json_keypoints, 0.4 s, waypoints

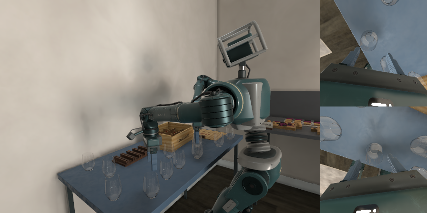R 255 74 918, 0 1 -100, 56 -83 -1, 76. L 238 483 935, 0 0 -100, 82 -57 0, 76. Base. Camera -258 988 1281, 65 -75 -15, -76 -65 -4
{"right": {"points": [256.0, 72.9, 1038.0, 228.4, 113.4, 918.4, 282.6, 34.1, 917.6]}, "left": {"points": [238.6, 483.5, 1054.9, 277.8, 455.8, 934.8, 199.0, 511.1, 934.9]}, "base": [0.0, 0.0, 0.000]}

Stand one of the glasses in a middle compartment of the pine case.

{"right": {"points": [256.2, 73.4, 1038.6, 228.7, 113.9, 918.9, 282.8, 34.6, 918.2]}, "left": {"points": [227.6, 504.2, 1037.7, 264.2, 473.3, 917.6, 190.6, 535.2, 917.7]}, "base": [0.1, -0.3, 0.000]}
